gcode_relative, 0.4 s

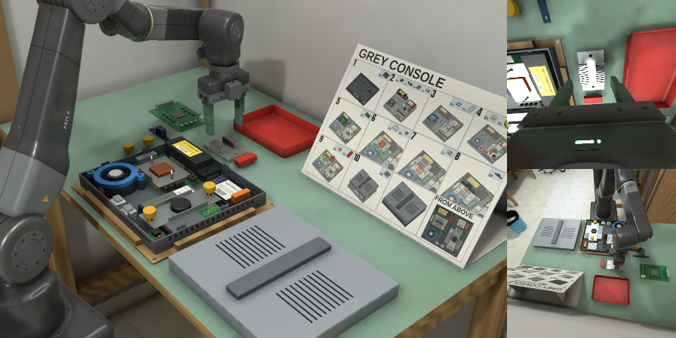R 625 49 65, 0 0 -100, 99 -13 0, 71. Base. Camera -286 -892 734, 63 58 -52, 68 -73 0

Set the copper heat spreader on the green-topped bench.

G91 G1 X-53.1 Y4.3 Z23.1 A0.0 B0.0 C0.0 S47.1
